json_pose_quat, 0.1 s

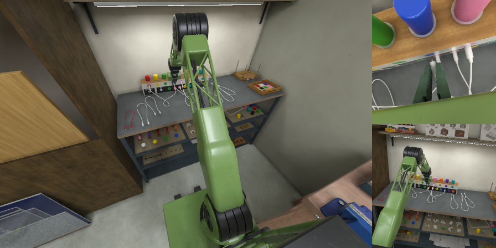R 1080 -72 91, 45 -2 -89, -4 -100 0, 11. Base. Camera 17 169 648, 67 -23 -71, -32 -95 0
{"arm": {"position": [1.080, -0.072, 0.091], "rotation": [0.007, 0.973, -0.021, 0.232], "gripper": 0.011}, "base": [0.000, 0.000, 0.000]}

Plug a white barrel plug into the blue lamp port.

{"arm": {"position": [1.082, -0.072, 0.090], "rotation": [0.007, 0.973, -0.021, 0.231], "gripper": 0.000}}
